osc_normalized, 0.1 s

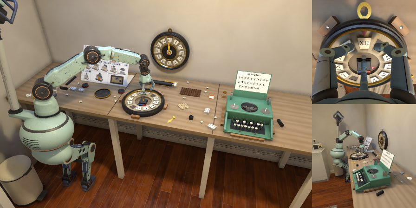R 364 -552 847, 6 -1 -100, -50 -86 -2, 56, tips 0 -36 146, 31 18 146, -31 18 146. Base. Camera -1072 -1047 1858, 77 22 -60, 27 -96 -2

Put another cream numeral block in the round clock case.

[-0.001, 0.059, 0.000, 0.000, 0.000, 0.014, 0.20, 0.000, 0.000, 0.000, 0.000, 0.000, 0.000, 0.000, 0.000, 0.000, 0.000, 0.000, 0.000]
